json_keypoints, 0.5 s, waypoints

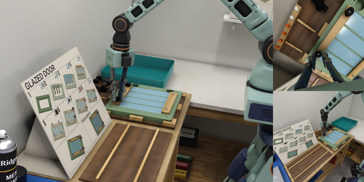R 575 30 904, 0 1 -100, -65 -76 0, 22. Base. Camera 198 1592 1534, 18 -92 -35, -97 -22 9
{"arm": {"points": [575.6, 29.3, 1023.9, 589.2, 46.2, 904.0, 561.8, 14.0, 903.8]}, "base": [0.0, 0.0, 0.000]}

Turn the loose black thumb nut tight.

{"arm": {"points": [575.0, 29.7, 1025.9, 593.4, 24.1, 905.9, 557.5, 36.1, 905.8]}}
